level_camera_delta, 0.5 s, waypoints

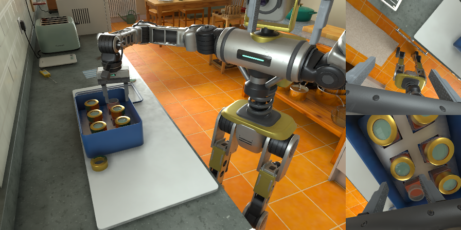R -216 478 855, 0 100 1, -99 0 -17, 63. L 205 135 498, 0 100 0, -74 0 67, 110. Base. Camera 615, 0 54 84, 100 1 0

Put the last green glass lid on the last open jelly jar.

R498488620500476500500 L500500501 B500500500
